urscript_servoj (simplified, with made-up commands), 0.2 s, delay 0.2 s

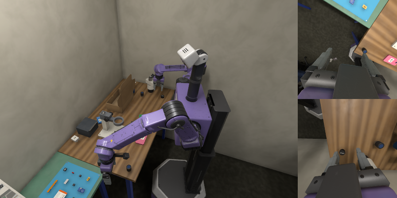R joints 87 130 91 136 -56 -107 -45, 242 -479 144, 0 0 -100, 100 -8 0, 56. L joints 161 15 -12 105 4 -63 8, 470 380 227, 0 0 -100, 0 -100 0, 94. Torso joints 740. Base. Camera 262 822 1084, 4 -77 -63, -100 -6 2
right: servoj([1.5213, 2.2696, 1.5900, 2.3804, -0.9712, -1.8590, -0.7861])
right: rq_move(104)
left: servoj([2.8133, 0.2675, -0.2090, 1.8285, 0.0775, -1.1036, 0.1421])
left: rq_move(0)
set_torso([0.740])
set_base([0.000, 0.000, 0.0000])

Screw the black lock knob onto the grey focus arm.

right: servoj([1.6133, 2.4259, 1.3431, 2.2561, -1.1935, -1.7269, -1.0992])
left: servoj([2.8118, 0.2673, -0.2087, 1.8275, 0.0772, -1.1030, 0.1422])
set_base([0.000, 0.000, 0.0002])
